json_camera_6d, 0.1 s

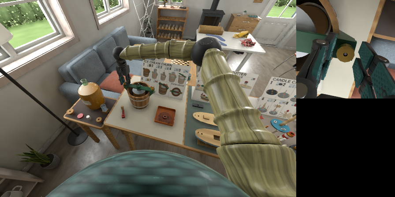R -178 -128 863, -1 66 75, -93 -27 23, 38. Base. Head 1 49. Camera 1540, 0 -66 -75
{"arm": {"position": [-0.178, -0.128, 0.863], "rotation": [-0.356, 0.703, -0.616, -0.934, -0.272, 0.230], "gripper": 0.038}, "base": [0.000, 0.000, 0.000], "head": [0.019, 0.854]}

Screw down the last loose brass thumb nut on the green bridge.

{"arm": {"position": [-0.177, -0.127, 0.863], "rotation": [0.081, 0.750, -0.656, -0.997, 0.063, -0.051], "gripper": 0.038}, "base": [0.000, 0.000, 0.000], "head": [0.019, 0.854]}
